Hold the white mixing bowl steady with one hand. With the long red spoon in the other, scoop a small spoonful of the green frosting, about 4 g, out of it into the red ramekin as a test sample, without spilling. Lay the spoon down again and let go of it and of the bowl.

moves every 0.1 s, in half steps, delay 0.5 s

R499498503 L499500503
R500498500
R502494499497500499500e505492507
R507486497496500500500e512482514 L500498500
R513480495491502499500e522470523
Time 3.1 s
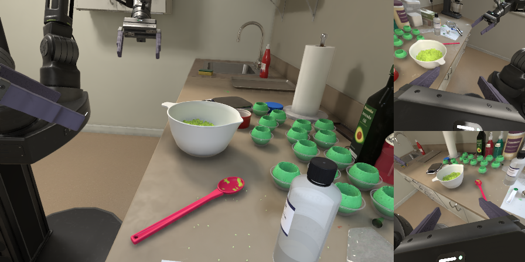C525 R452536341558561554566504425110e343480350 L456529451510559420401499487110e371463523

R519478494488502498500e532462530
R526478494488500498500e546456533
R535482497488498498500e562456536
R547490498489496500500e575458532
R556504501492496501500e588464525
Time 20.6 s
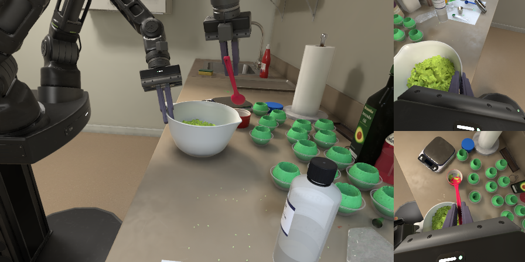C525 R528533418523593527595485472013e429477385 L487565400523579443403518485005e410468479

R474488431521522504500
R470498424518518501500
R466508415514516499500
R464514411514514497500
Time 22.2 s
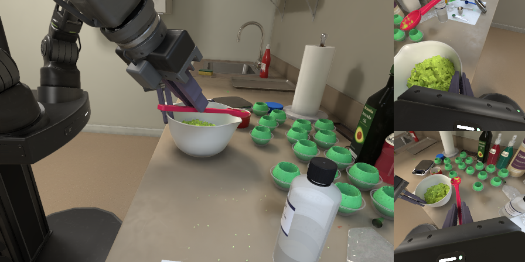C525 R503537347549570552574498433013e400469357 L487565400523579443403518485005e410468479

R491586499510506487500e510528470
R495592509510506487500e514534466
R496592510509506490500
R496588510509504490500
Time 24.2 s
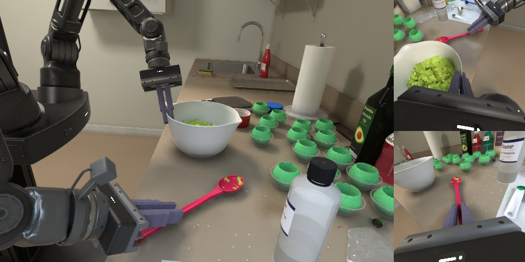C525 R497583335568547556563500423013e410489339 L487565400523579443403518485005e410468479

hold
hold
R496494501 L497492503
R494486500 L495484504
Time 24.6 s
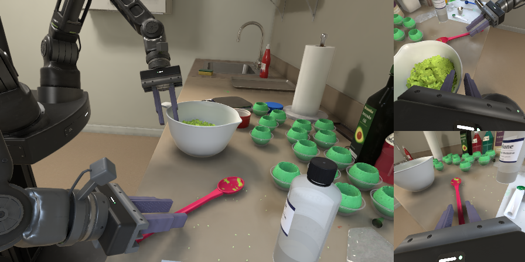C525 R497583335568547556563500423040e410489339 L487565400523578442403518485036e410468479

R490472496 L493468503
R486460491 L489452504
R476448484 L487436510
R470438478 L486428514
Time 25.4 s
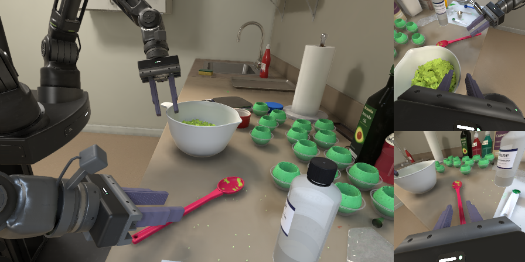C525 R493573332568547556563500423040e406485341 L485553401523578442403518485036e404465481

R492486497 L498484505
L497494503
hold
hold
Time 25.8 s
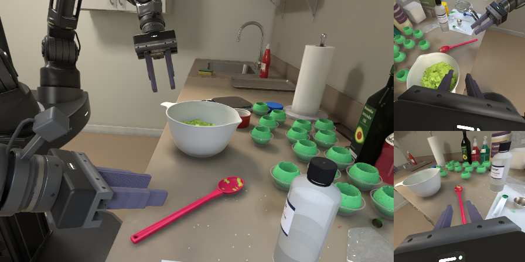C525 R487563328568547556563500423040e401479344 L482540404523578442403518485036e398461486

hold
hold
hold
hold
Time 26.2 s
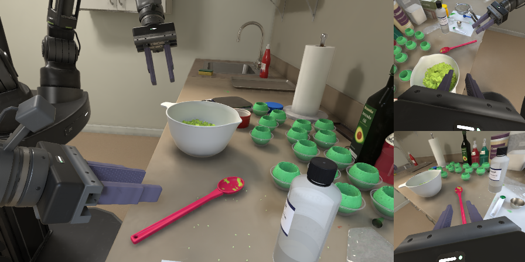C525 R487561327568547556563500423040e400479344 L482538405523579443403518485036e397461486

hold
hold
hold
hold
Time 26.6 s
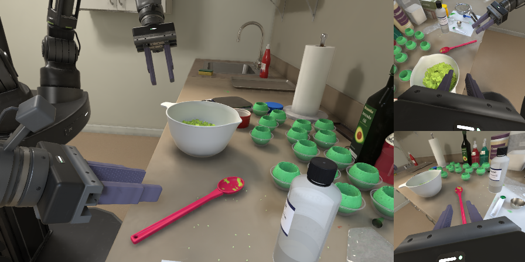C525 R487561327568547556563500423040e400479344 L482538405523579443403518485036e397461486

hold
hold
hold
hold
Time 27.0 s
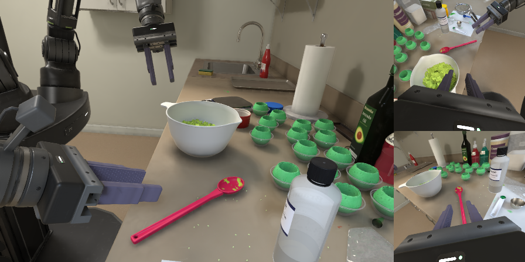C525 R487561327568547556563500423040e400479344 L482538405523579443403518485036e397461486

done
